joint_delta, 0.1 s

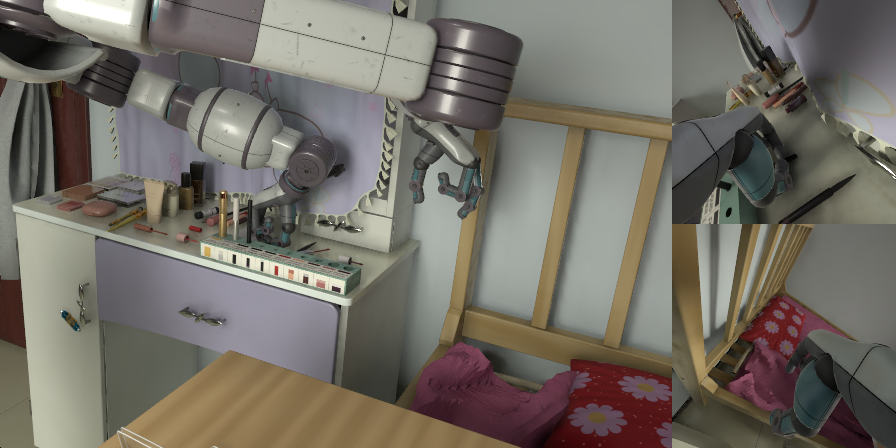R joints 95 58 -82 96 56 -102 124, 721 -449 185, -1 12 -99, 3 -99 -12, 44, tips 20 14 150, 22 102 151, 9 54 93. L joints 90 2 -98 67 57 -107 155, 713 -70 0, 0 0 -100, -6 -100 0, 0, tips 24 -47 133, 28 -68 136, 9 -55 81. Torso joints 487. Base. Camera -440 -879 551, 82 46 -33, 51 -86 8

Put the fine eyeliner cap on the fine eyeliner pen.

R500500500500500500500499t500500501i500500500m500500500 L503502501503502496495500t501491496i501508495m500500500 B500500500
